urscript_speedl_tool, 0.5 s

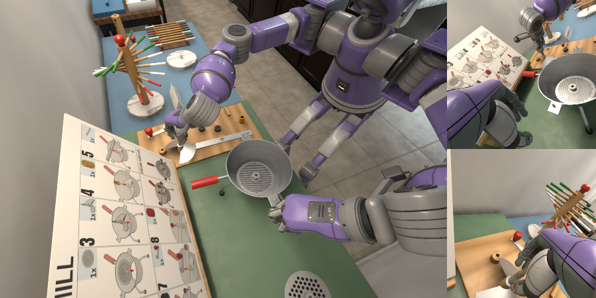R -153 555 424, -6 100 0, -78 -5 63, 23, tips 15 28 124, 24 66 125, 6 66 125, -10 40 66. L 147 440 115, 0 100 0, 95 0 -32, 26, tips 15 -27 125, 23 -67 126, 6 -67 125, -10 -40 66. Base. Camera 1448, 0 83 56, 100 0 0

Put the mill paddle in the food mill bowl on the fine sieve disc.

speedl(in_tool([-0.001, 0.000, 0.016, 0.00, 0.00, 0.00]), a=5) # right
rq_move(217) # right
set_thumb([0.000, 0.010, 0.001]) # right
set_index([0.000, -0.010, 0.000]) # right
set_middle([0.001, -0.008, -0.002]) # right
set_ring([0.000, 0.000, 0.000]) # right
speedl(in_tool([0.000, 0.000, 0.000, 0.00, 0.00, 0.00]), a=5) # left
rq_move(186) # left
set_thumb([0.000, 0.000, 0.000]) # left
set_index([0.000, 0.000, 0.000]) # left
set_middle([0.000, 0.000, 0.000]) # left
set_ring([0.000, 0.000, 0.000]) # left
set_base([0.000, 0.000, 0.000])
